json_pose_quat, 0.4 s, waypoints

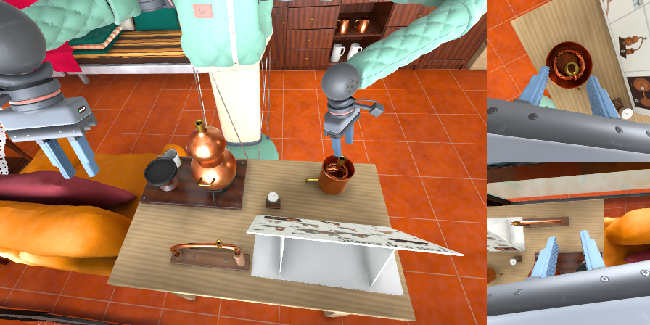R 800 -177 443, 35 3 -94, 9 -100 0, 34. L 565 391 198, 21 24 -95, 74 -67 0, 56. Camera 1022 149 762, -58 -8 -81, -3 100 -8
{"right": {"position": [0.800, -0.177, 0.443], "rotation": [0.006, -0.984, -0.042, -0.176], "gripper": 0.034}, "left": {"position": [0.565, 0.391, 0.198], "rotation": [0.066, -0.901, -0.403, -0.146], "gripper": 0.056}}

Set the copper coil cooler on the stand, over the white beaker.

{"right": {"position": [0.801, -0.177, 0.443]}, "left": {"position": [0.578, 0.398, 0.141], "rotation": [0.063, -0.902, -0.402, -0.146], "gripper": 0.057}}
